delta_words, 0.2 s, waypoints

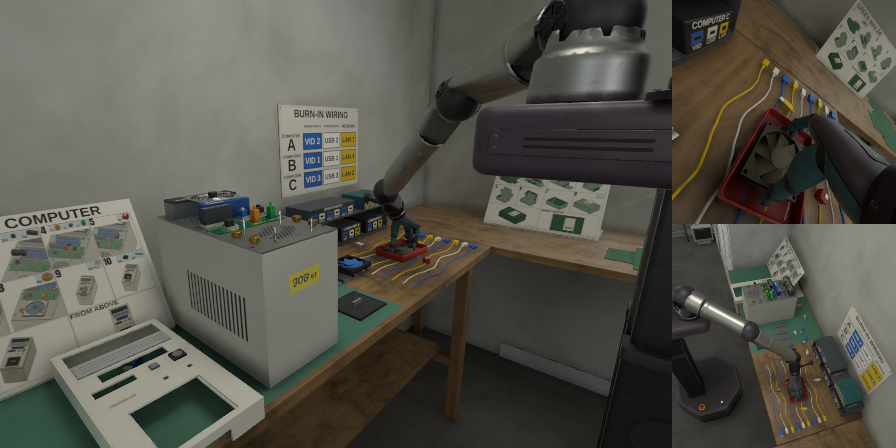R 221 398 1166, 0 100 -1, 72 1 69, 96, tips 15 -9 124, 24 103 125, 6 103 125, -10 42 56, -22 42 51. Base. Camera 422, 0 26 97, 100 0 0

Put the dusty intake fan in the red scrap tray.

R left 10 up 29 near 7 ccw 5t500496499i500503499m500504500r500499506l500499504 B500500500
